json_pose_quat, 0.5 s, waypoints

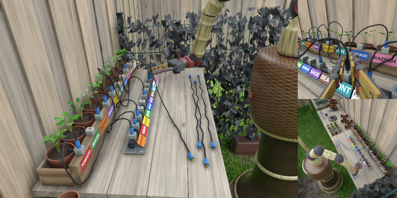R 670 -211 111, 85 53 -6, 53 -85 1, 12. Base. Camera 524 1026 579, 13 -88 -45, -99 -11 -7
{"arm": {"position": [0.670, -0.211, 0.111], "rotation": [0.185, -0.698, -0.205, -0.661], "gripper": 0.012}, "base": [0.000, 0.000, 0.000]}

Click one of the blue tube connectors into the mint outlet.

{"arm": {"position": [0.695, -0.195, 0.107], "rotation": [0.184, -0.699, -0.203, -0.661], "gripper": 0.000}}
